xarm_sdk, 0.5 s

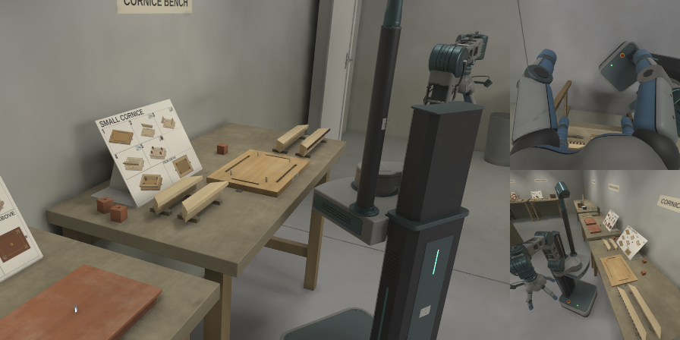R 105 -411 273, 0 0 -100, 0 100 0, 160, tips 0 -93 158, 93 0 158, 0 93 158, -93 0 158. Base. Camera -952 1121 642, 79 -50 -34, -52 -85 5
arm.set_servo_cartesian([105.3, -410.9, 273.4, 180.0, 0.1, 180.0])
arm.set_gripper_position(850)
arm.move_thumb(0.0, -93.3, 157.6)
arm.move_index(93.1, 0.0, 157.6)
arm.move_middle(0.0, 93.1, 157.6)
arm.move_ring(-93.1, 0.0, 157.6)
base.move(0.0, 0.0, 0.0)

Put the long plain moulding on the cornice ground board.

arm.set_servo_cartesian([107.0, -411.0, 273.7, 180.0, 0.0, 180.0])
base.move(33.9, 3.7, 12.7)
